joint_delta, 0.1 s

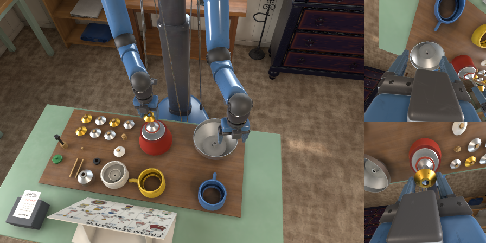R joints -30 12 96 0 -108 30, 449 -1 242, 0 0 -100, 0 -100 0, 57. L joints 18 23 89 0 -112 -3, 541 360 290, 0 0 -100, 24 -97 0, 83. Torso joints 844. Base. Camera 1067 293 1197, -53 -13 -84, -18 98 -4

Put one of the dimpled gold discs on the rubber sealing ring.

R500493469500537499490 B500500500
